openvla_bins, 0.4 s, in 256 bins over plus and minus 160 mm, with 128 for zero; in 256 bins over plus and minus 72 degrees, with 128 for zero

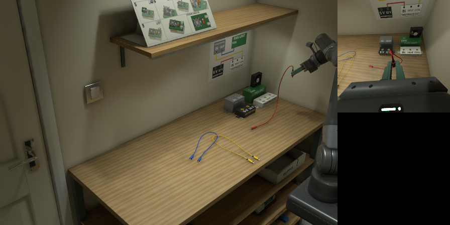R 674 -214 1934, -58 40 71, 63 -32 70, 10. Base. Camera 1021, 0 -88 -48

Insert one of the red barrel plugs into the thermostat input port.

127 151 207 134 130 135 0 128 128 128
